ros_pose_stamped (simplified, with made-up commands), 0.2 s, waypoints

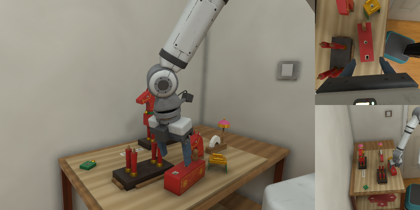R 386 263 942, 14 -28 -95, -89 -45 0, 71. Camera -80 515 1177, 91 -38 -17, -38 -92 2
pose: {position: {x: 0.3863, y: 0.2629, z: 0.9417}, orientation: {x: 0.842, y: -0.516, z: 0.134, w: 0.081}}
gripper: {position: 0.0714}

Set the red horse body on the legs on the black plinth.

pose: {position: {x: 0.4056, y: 0.2314, z: 0.9365}, orientation: {x: 0.844, y: -0.513, z: 0.135, w: 0.080}}
